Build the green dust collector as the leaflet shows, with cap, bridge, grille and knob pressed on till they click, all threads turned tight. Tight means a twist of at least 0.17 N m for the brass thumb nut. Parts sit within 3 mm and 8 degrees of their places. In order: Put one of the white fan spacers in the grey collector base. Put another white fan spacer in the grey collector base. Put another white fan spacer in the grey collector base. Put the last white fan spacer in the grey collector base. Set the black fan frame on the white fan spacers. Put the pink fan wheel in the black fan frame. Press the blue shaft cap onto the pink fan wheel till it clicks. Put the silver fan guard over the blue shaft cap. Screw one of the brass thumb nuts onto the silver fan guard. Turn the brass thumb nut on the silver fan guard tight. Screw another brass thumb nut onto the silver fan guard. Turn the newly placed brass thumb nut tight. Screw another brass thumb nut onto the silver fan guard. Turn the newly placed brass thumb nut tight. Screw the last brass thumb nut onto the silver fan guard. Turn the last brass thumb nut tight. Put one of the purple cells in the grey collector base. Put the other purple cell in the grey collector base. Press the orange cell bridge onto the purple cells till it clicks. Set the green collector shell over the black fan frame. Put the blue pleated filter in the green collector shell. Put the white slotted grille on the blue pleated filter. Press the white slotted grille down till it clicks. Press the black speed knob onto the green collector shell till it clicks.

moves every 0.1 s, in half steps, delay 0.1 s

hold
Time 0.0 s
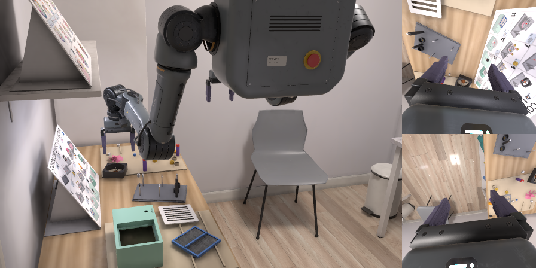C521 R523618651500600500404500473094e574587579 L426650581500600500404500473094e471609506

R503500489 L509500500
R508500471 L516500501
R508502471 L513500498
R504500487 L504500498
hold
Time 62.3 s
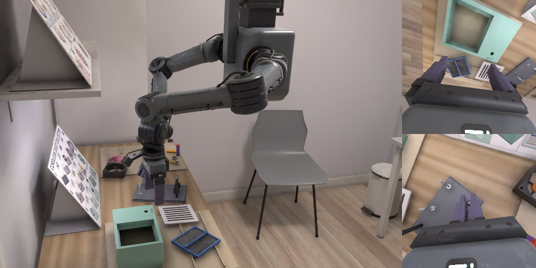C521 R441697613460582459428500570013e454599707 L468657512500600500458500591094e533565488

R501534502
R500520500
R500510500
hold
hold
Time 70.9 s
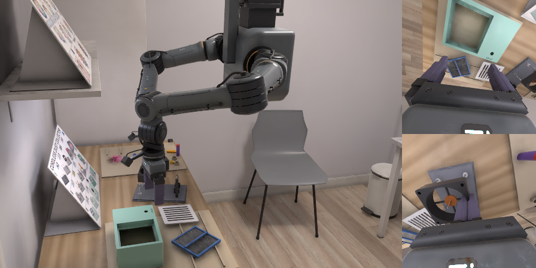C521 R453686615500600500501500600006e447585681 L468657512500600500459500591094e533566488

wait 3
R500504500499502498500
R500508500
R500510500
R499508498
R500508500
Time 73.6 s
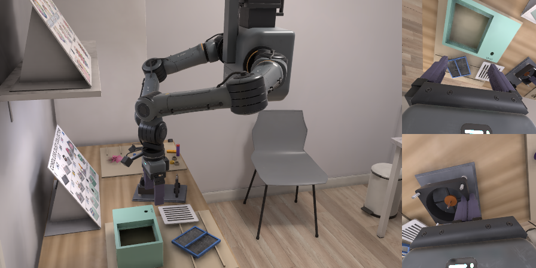C521 R453700615500600500502500600006e450593678 L468657512500600500459500591094e533566488

R500500500
hold
hold
R500478500
R497454504500500500520
R480438522
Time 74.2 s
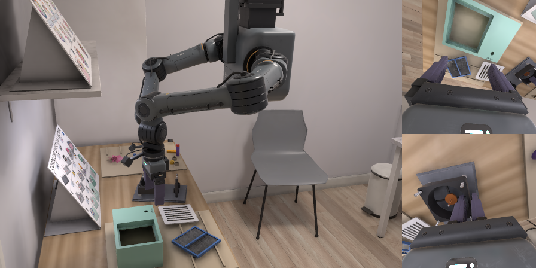C521 R453695615500600499502501600017e449590680 L468657512500600500458500591094e533566488

R464438543
R447462563500502500500
R435494576e496476563
R432508582502502499500
R430510583
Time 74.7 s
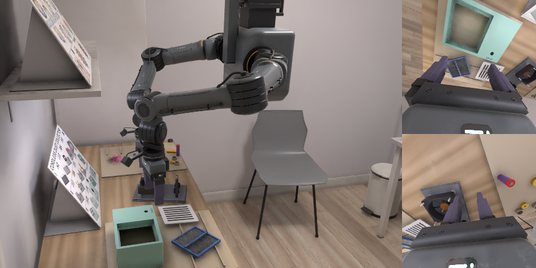C521 R440688631500600500503500600037e446583693 L468657512500600500458500591094e533566488

R428512584500502500500
R428512584500504500500
R429512581
R431512580500502500500
R432512582
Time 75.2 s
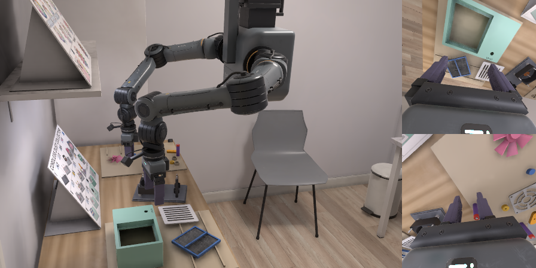C521 R420691653501600500505500600037e448581707 L468657512500600500458500591094e533566488

R431512585500502500500
R430510583e501498511
R433510579501502502500e499500503
R445510564501502502500e502502499
R461514547
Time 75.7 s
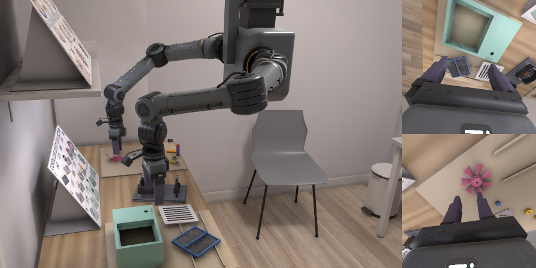C521 R401694676501600500507500600037e450581712 L468657512500600500459500591094e533566488

R479514524
R491512509
R496508502
R500506500
hold
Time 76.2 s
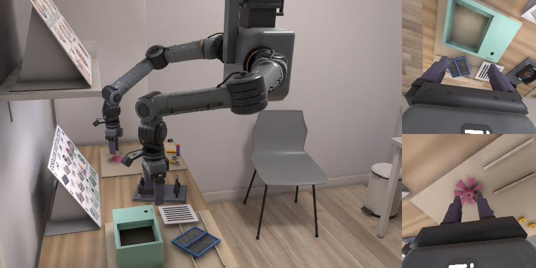C521 R397697681500600500507500600037e449583710 L468657512500600500458500591094e533566488

hold
hold
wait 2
R500512500
R500522500500502500500
R502528499
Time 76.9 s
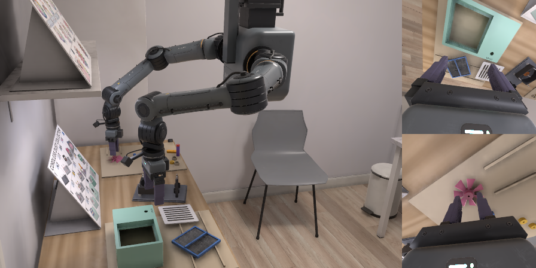C521 R397699681501600500507500600037e450584709 L468657512500600500459500591094e533566488

R500524500
R500518500
R498508501
hold
R500502500
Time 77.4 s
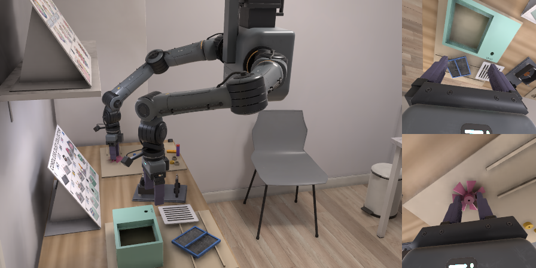C521 R397703680500600500508500600037e450588707 L468657512500600500459500591094e533566488

R500502500498500501464
R500500500
hold
hold
hold
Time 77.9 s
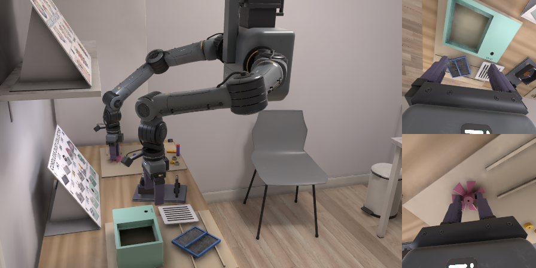C521 R397704681500600499508501600031e450588707 L468657512500600500459500591094e533566488

hold
hold
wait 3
R503480496
R508460489
R525454465
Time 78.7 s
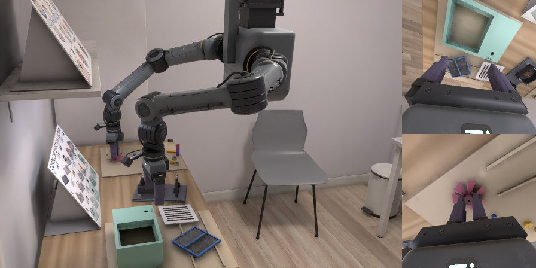C521 R398701680500600499508501600020e450587708 L468657512500600500458500591094e533566488

R544460437
R558470419502500499500
R561478417
R562482415
R562482415e492494471
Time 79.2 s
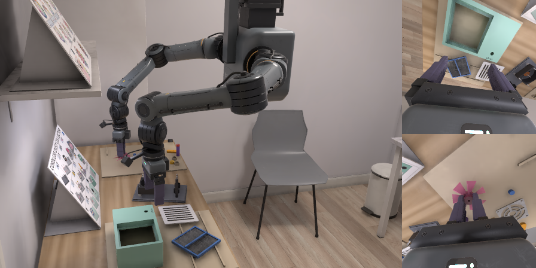C521 R411692661500600500508500600020e449581710 L468657512500600500458500591094e533566488

R562482415e491494464
R562480415e492496462
R562482415
R562482415
R562482415
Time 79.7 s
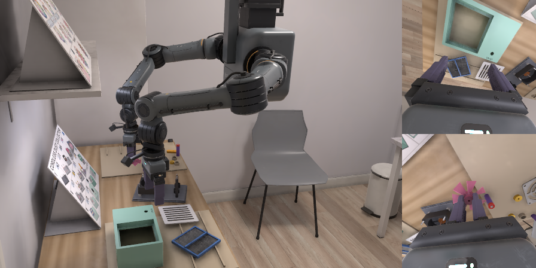C521 R428686637500600500508500600020e447581700 L468657512500600500458500591094e533566488

R562482415
R563482416
R562482415
R560492415e507506425
R557504422e511508425
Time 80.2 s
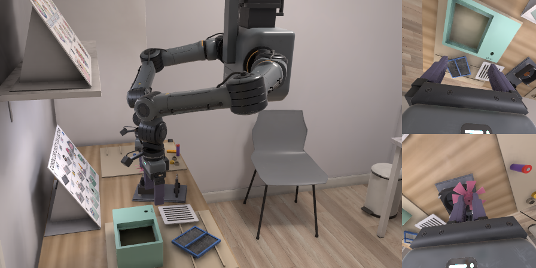C521 R446682614500600500508500600020e446582683 L468657512500600500459500591094e533566488

R538524447
R519538475
R506534495
R500520500
R500510500
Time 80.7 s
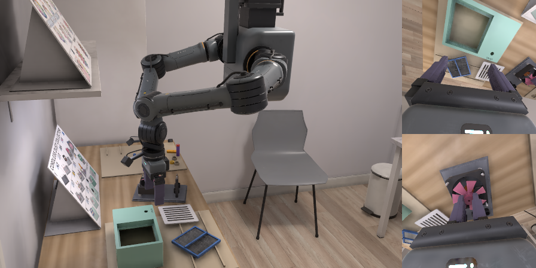C521 R453689604500600500508500600020e449588670 L468657512500600500459500591094e533566488

R500504500
hold
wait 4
R497504499
R497508499
R499510498
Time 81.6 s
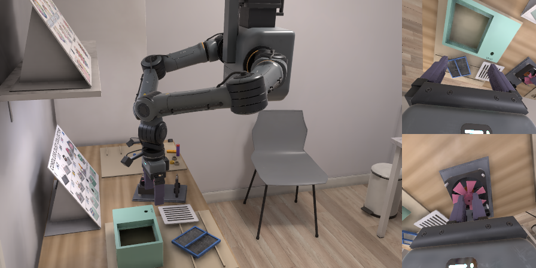C521 R452690604500600500508500600020e449588670 L468657512500600500458500591094e533566488

R500508500
R500508500
R500508500
R500506500
hold
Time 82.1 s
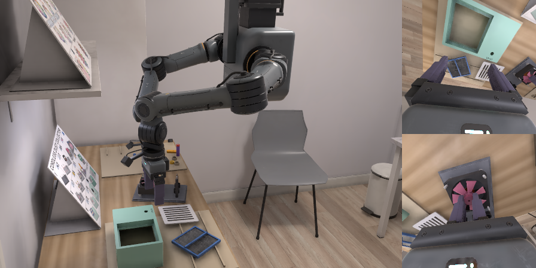C521 R452692604500600500508500600020e450589669 L468657512500600500458500591094e533566488

hold
R500512500
R500522500
R500524500
R500520500
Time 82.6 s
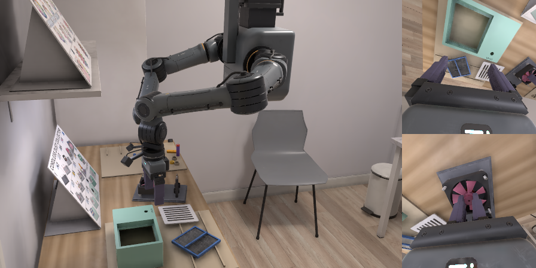C521 R452695604500600500508500600020e451591668 L468657512500600500458500591094e533566488

R500514500
R500506500
R500502500
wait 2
R500500500500498500512
hold
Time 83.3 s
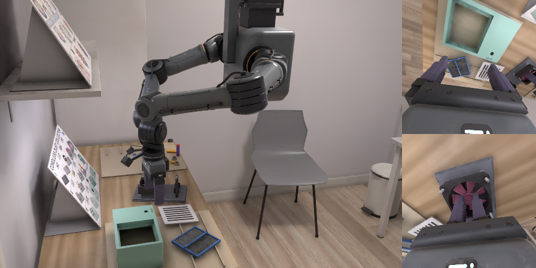C521 R452698604500600500508500600020e451593668 L468657512500600500459500591094e533566488

R500500500500500500500
hold
hold
hold
hold
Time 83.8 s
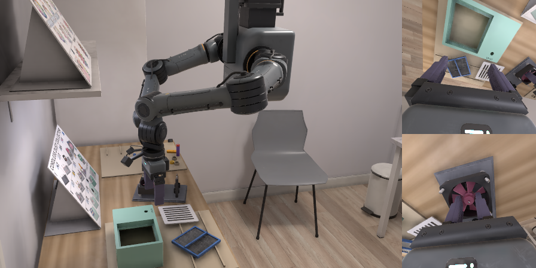C521 R452698604500600500507500600032e451593668 L468657512500600500459500591094e533566488

hold
R500478500
R497458508500500500497
R485450537
R475454569
R468472591
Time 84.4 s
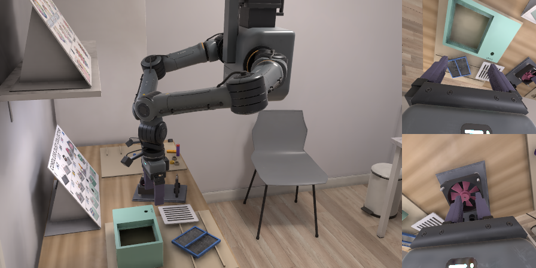C521 R450689609500600500507500600032e449588673 L468657512500600500458500591094e533566488

R463492600e489474593
R462502602
R462500602
R462502602
R462502602
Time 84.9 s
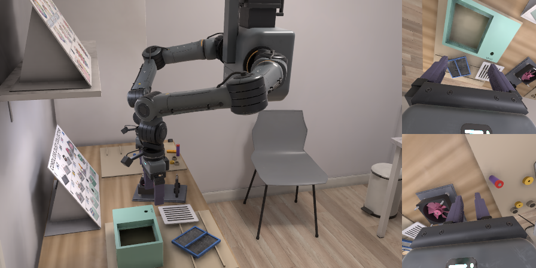C521 R440687637500600500507500600029e447582698 L468657512500600500458500591094e533566488

R462502602
R463500604
R462500602e525478575
R461502603
R460502601
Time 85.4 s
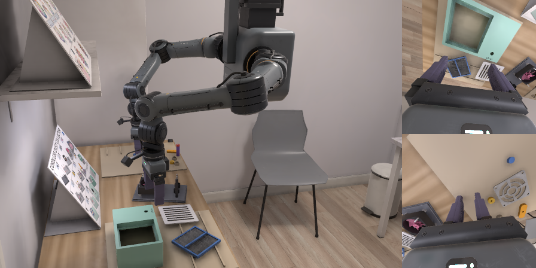C521 R430687665500600500507500600029e452578721 L468657512500600500458500591094e533566488

R462504602
R463512600
R466524591
R479540560
R491548527
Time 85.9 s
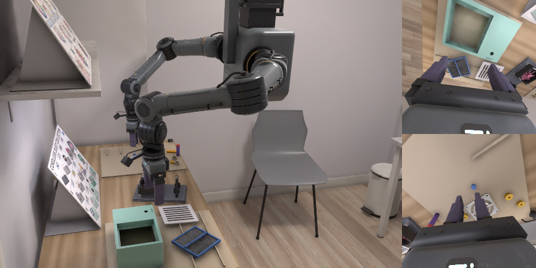C521 R420691692500600500507500600029e460577735 L468657512500600500459500591094e533566488

R497538508e494512488
R499522503
R497508499
R499504498
R500502500
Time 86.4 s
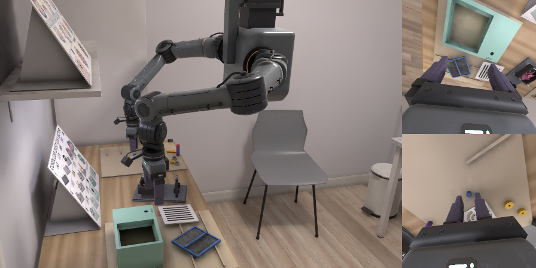C521 R419699694500600500507500600029e459580733 L468657512500600500458500591094e533566488

hold
hold
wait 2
R502512499
R503526501
R503532501
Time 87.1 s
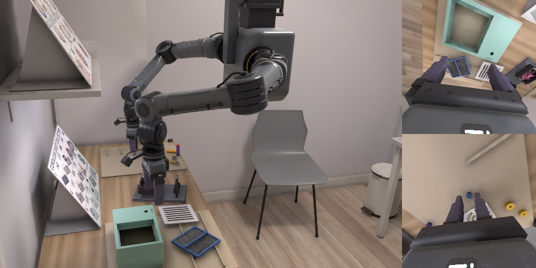C521 R420701694500600500507500600029e459581732 L468657512500600500459500591094e533566488

R500530500
R500520500
R500510500
hold
hold
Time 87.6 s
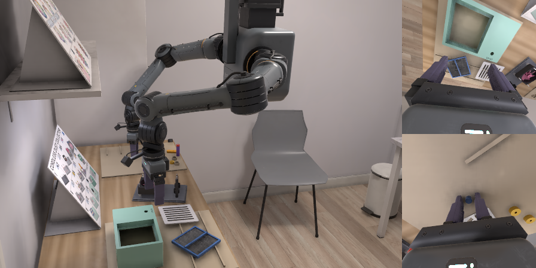C521 R420706694500600500507500600029e459585730 L468657512500600500459500591094e533566488

R500500500500500500472
hold
hold
hold
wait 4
R500480500
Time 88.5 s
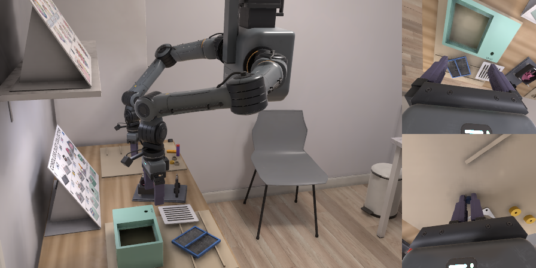C521 R420706694500600500507500600014e459585730 L468657512500600500458500591094e533566488

R499456498
R500430496
R507416483
R518430455
R527456426
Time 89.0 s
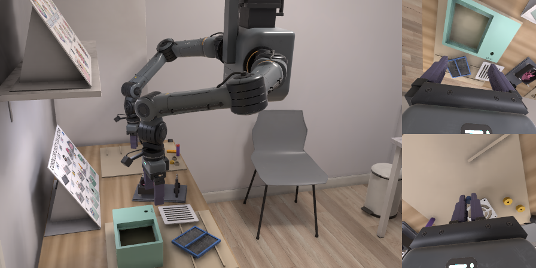C521 R421690691500600500507500600014e460576735 L468657512500600500459500591094e533566488

R533480407e476496461
R535494401e467500445
R536502403
R539502404
R538500402
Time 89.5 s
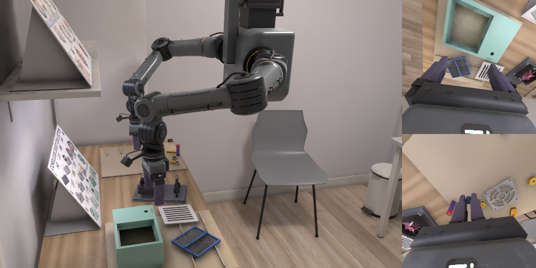C521 R429687668500600500507500600014e454577724 L468658512500600500458500591094e533566488

R535502401
R536500403
R536500403
R536500403e486512415
R536502403e490510411
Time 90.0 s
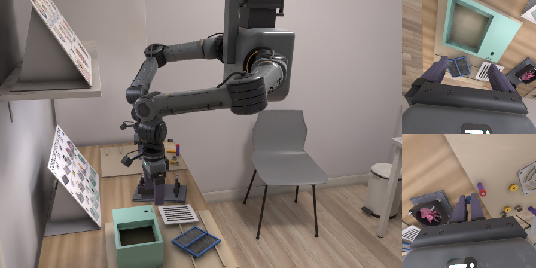C521 R439687641500600500507500600014e448581705 L468657512500600500458500591094e533566488

R533500402
R536500403
R536502403
R534504409
R526514433
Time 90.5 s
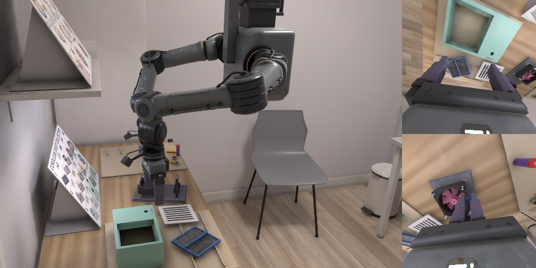C521 R450687612500600500507500600014e448586675 L468657512500600500459500591094e533565488

R516524461
R505522484
R500514496
R500508500
R501506502
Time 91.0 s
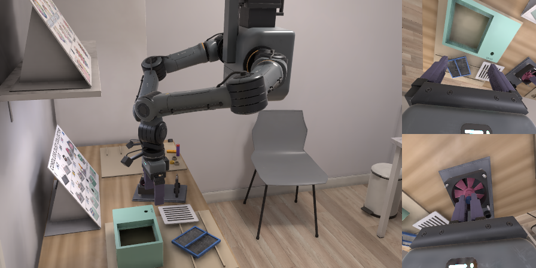C521 R452692604500600500507500600014e450589669 L468657512500600500459500591094e533565488

hold
hold
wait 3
R500502500
R498506501
R500508500
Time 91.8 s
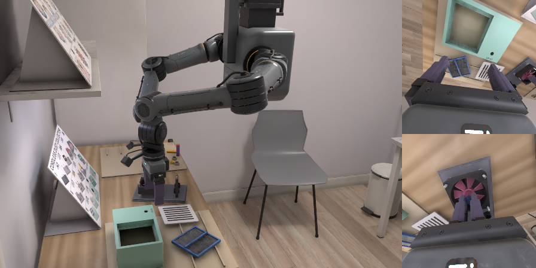C521 R453692604500600500507500600014e450590669 L468657512500600500458500591094e533565488

R499508498
R499508498
R500508500
hold
hold
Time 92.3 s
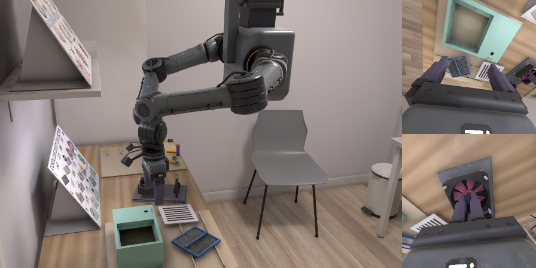C521 R452695604500600500507500600014e451591669 L468657512500600500458500591094e533565488

hold
R500502500
R500504500
R500506500
R500508500
R500508500
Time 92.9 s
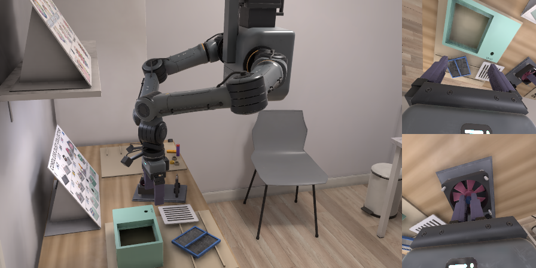C521 R452696604500600500507500600014e451592669 L468657512500600500459500591094e533565488

R500510500
hold
hold
R498502501
R498496501
R498494501
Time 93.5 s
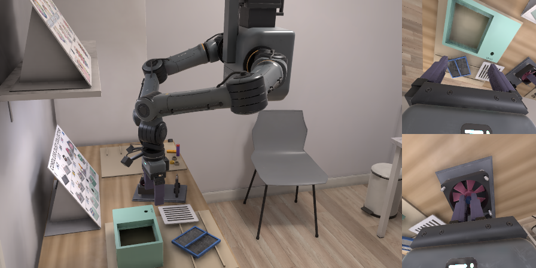C521 R453696604500600500507500600014e451592669 L468658512500600500458500591094e533566488

R498494501
hold
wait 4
R499500498
R499502498500500500511
hold
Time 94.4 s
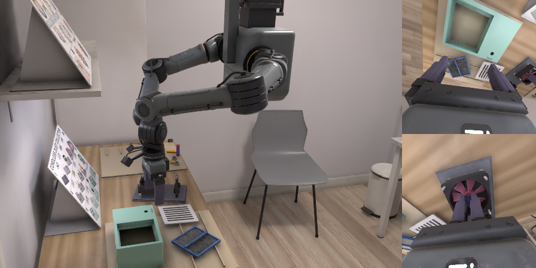C521 R453695604500600500507500600014e451592669 L468657512500600500458500591094e533565488

hold
hold
hold
hold
R499480503
R497460508499500503500
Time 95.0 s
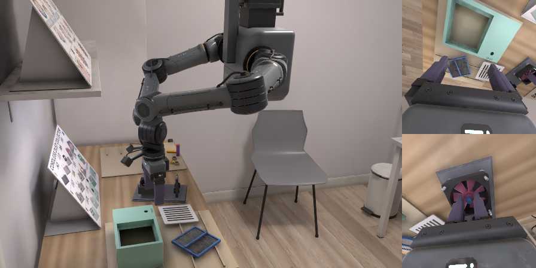C521 R452696604500600500507500600025e451592669 L468657512500600500458500591094e533565488

R490450534497506508503e481464546
R483454565496512513500e478464576
R478474590494514519500e485476598
R476496598492516520500
R476504602495516521503
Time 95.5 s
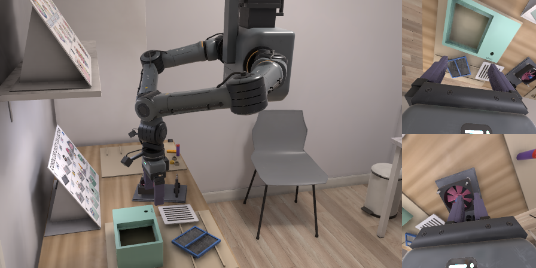C521 R448685620488599496516506599026e447584690 L468657512500600500459500591094e533566488

R475506605495516521500
R473504601495516521500
R474506603495516521500e524492600
R474504603496516522500e529488597
R473504606497516521500
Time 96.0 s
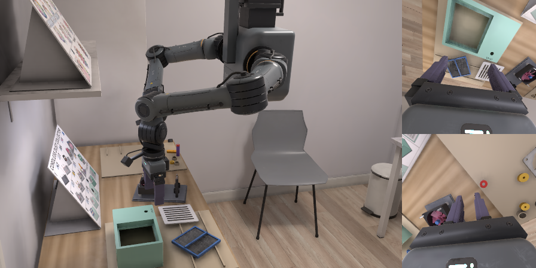C521 R442686645470595495528514595028e450583713 L468657512500600500459500591094e533566488

R475504605497516521500
R476506602497516521500
R476518598497516521500
R477532588499514521500e565520575
R487542558500510513500e548532545
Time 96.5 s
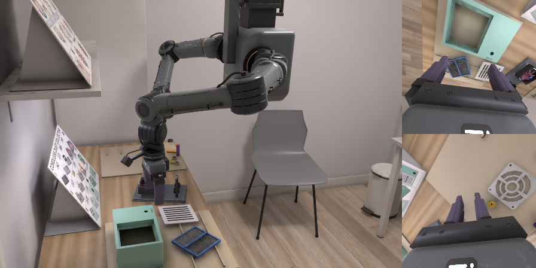C521 R434689676449586499539524589028e468583743 L468657512500600500458500591094e533566488

R495546525499504507500
R495532503
R499518498
R500510500
R499506498
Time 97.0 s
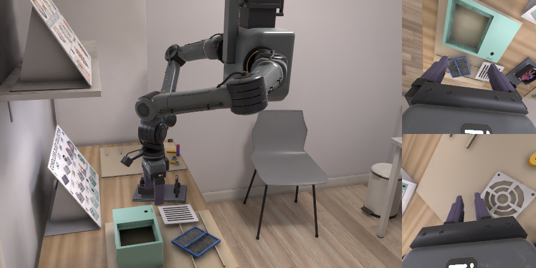C521 R433698682445583501541526588028e470587744 L468657512500600500458500591094e533566488

hold
hold
hold
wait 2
R505510509e510508506
R508518516502500499500e518514513
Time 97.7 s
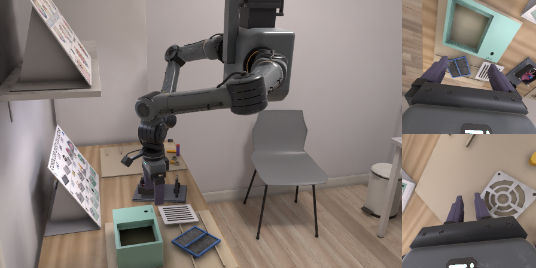C521 R433698681445583501541526588028e469588743 L468657512500600500459500591094e533566488

R511518517
R505512511
R505510509
R505512509502500499500
R505512504512500494500
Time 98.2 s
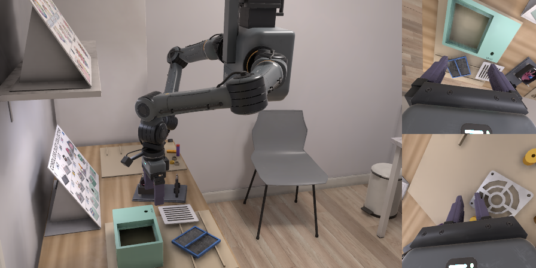C521 R435702685445584501541525588028e472590745 L468657512500600500459500591094e533566488

R500510500523500488500
R499510498530500485500
R500510500529500487500
R500504500519500493500
hold
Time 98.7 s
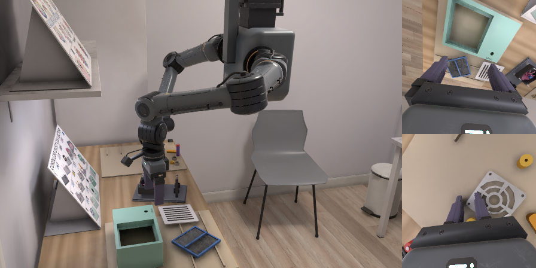C521 R435705685453587518542503591028e467596736 L468657512500600500458500591094e533566488

hold
hold
R500502500500500500473
hold
R500500500
hold
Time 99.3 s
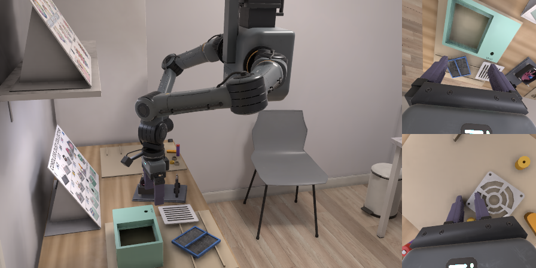C521 R435705685454587521542500591027e466597734 L468657512500600500459500591094e533566488

hold
hold
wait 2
R500480500
R499458498
R499432494500496500500
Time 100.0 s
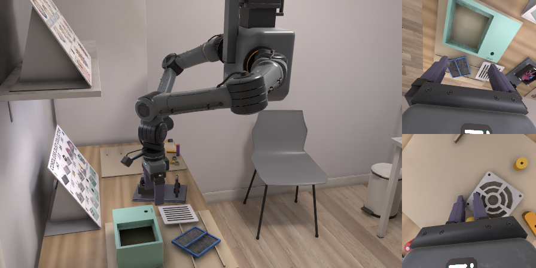C521 R435702685454587521542500591022e466597735 L468657512500600500458500591094e533566488

R503418483502488499500
R510430457502478499500e483478488
R516454427502470499500
R523478408500466500500
R526494401500464500500
